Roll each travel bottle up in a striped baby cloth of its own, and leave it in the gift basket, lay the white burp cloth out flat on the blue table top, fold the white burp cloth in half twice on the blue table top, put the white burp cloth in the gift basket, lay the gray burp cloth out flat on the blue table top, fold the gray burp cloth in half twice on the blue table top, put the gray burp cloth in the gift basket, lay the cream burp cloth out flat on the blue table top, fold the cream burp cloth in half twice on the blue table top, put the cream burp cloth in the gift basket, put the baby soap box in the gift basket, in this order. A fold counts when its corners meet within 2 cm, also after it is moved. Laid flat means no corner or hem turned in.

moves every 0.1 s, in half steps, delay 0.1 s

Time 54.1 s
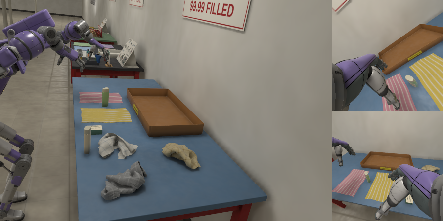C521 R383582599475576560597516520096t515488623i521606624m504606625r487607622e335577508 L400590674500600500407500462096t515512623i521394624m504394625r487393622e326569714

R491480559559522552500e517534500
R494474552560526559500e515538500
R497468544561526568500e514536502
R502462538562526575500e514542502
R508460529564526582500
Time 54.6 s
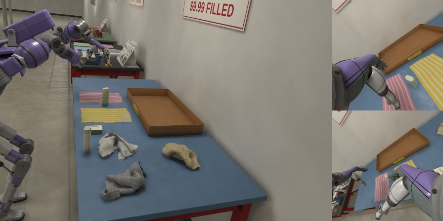C521 R381572614467514593579558520096t515488623i521606624m504606625r487607622e339586508 L400590674500600500407500462096t515512623i521394624m504394625r487393622e326569714

R517462518563526588500
R524460503563524595500
R533466492565520600500e498544499
R540472482566518604500e491544496
R547484469566516609500e486546497
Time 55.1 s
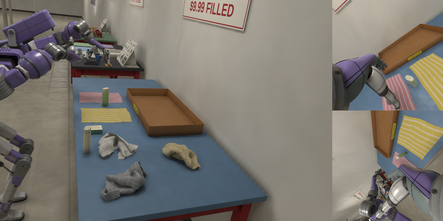C521 R389561614500450586527583548096t515488623i521606624m504606625r487607622e339598508 L400590674500600500407500462096t515512623i521394624m504394625r487393622e326569714

R551492458569512612500e481550494
R555502449571510611500e476542495
R558512443571506611500e474540494
R555526438573504607500
R551536432578504605500
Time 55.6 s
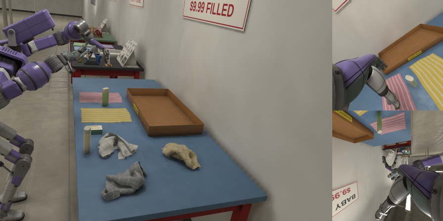C521 R407562598575447540465521591096t515488623i521606624m504606625r487607622e333609507 L400590674500600500407500462096t515512623i521394624m504394625r487393622e326569714

R546544428582502602500
R542550424583502598500
R535556424584504590500
R530562421588506587500e451520493
R522564418591508580500e447510492
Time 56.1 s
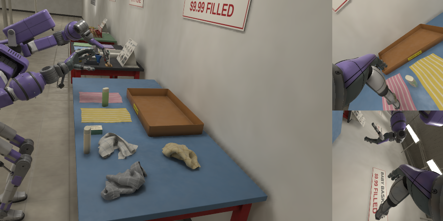C521 R419578577598507519491429570096t515488623i521606624m504606625r487607622e322616505 L400590674500600500407500462096t515512623i521394624m504394625r487393622e326569714

R516562418591512574500
R509560419588516566500e452510496
R505562420588518560500e450504495
R498562419585522552500e450496495
R491558421581524546500e451496498
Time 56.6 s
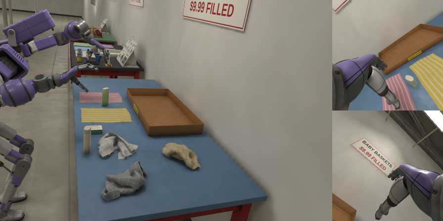C521 R421594558587542528542410504096t515488623i521606624m504606625r487607622e308617503 L400590674500600500407500462096t515512623i521394624m504394625r487393622e326569714

R488552424577526540500e457496500
R484548427571530533500e460490499
R481546430566532529500e460484497
R478544433561532525500e462484498
R475540438554530520500e465490501
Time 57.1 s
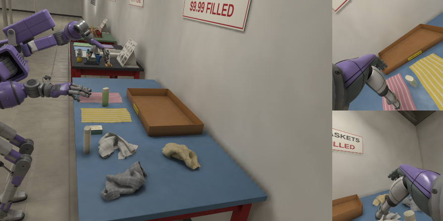C521 R416608539580547537559447439096t515488623i521606624m504606625r487607622e297615503 L400590674500600500407500462096t515512623i521394624m504394625r487393622e326569714

R474534442550530516500e469490502
R475530449542528513500e476484501
R478526454535526510500e478482500
R478524459531526508500e480488501
R479518466526522506500e482492501
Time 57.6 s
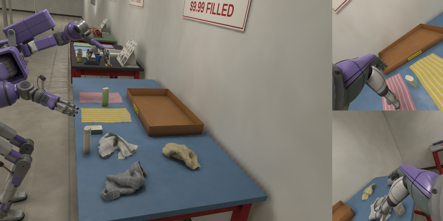C521 R410616525584542534544484411096t515488623i521606624m504606625r487607622e290612503 L400590674500600500407500462096t515512623i521394624m504394625r487393622e326569714

R483514474519516506500e487490501
R487512480516514504500e487492499
R491506485510510502500e496494500
R494504493
R499502497502502501500
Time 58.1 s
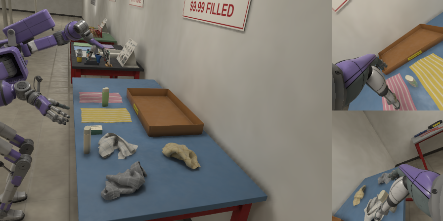C521 R406619519587540529532499405096t515488623i521606624m504606625r487607622e287610503 L400590674500600500407500462096t515512623i521394624m504394625r487393622e326569714

R500500500
hold
hold
R500502500 L498500504496498498500
R500504500 L497500507493496497500
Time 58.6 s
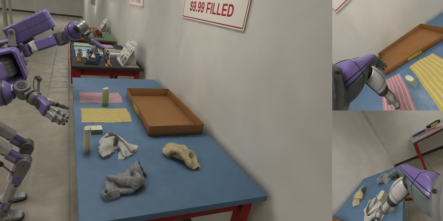C521 R406619518587540529531500405096t515488623i521606624m504606625r487607622e287610503 L400590674500600499408500462096t515512623i521394624m504394625r487393622e326569714

R500504500501502498500 L493502512490492494500
R500506500t500501500r500499500 L492504514488490493500t500499500r500501500
R500508500502502496500i500499500m500499500 L491506516484490491500i500501500m500501500
R500508500502502496500t500501500m500498500r500499500 L491508518480488490500r500501500
R500508500502502496500 L490512520479486487500
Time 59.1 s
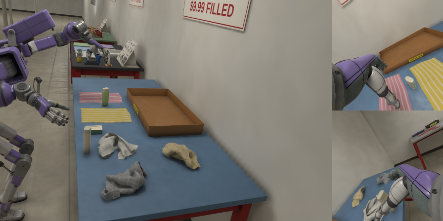C521 R406621518588538528530500405096t515489623i521604624m504605625r488606622e287613504 L398591677508599487411501454096t515511623i521396624m504394625r488394622e322574721

R500512500502502496500r500499500 L492514519479486487500m500501500r500501500
R501512498500504496500 L493516517479488487500
R503512499500504496500t500501501i500499501m500499500r500499500 L492518514479488487500t500499501i500501501m500501500r500501500
R503512499502502496500 L492520514481488488500m500501500
R501512498502502496500m500499500r500499500 L493522512479488487500m500501500r500501500
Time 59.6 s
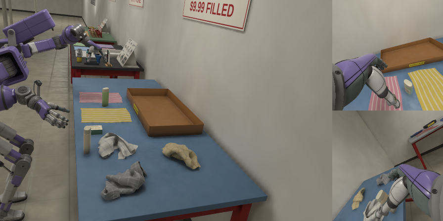C521 R407624518590535526528500404096t515490624i521604625m504604625r488604622e287616505 L397595681522593471418502443096t515510624i521396625m504396625r488396622e315582729

R501514498502502496500 L494524510480490485500m500501500e467530528
R503512499502504496500t500501500i500499500m500499500r500499500e501512503 L494526510480490485500t500499500i500501500m500501500r500501500
R503514499502504496500e502516505 L494528509480490485500m500501500
R503514499500504496500i500499500m500499500e501524509 L495528507480488485500t500499500i500501500m500501500r500501500
R502516496502502496500e498534514 L495532507480488485500m500501500
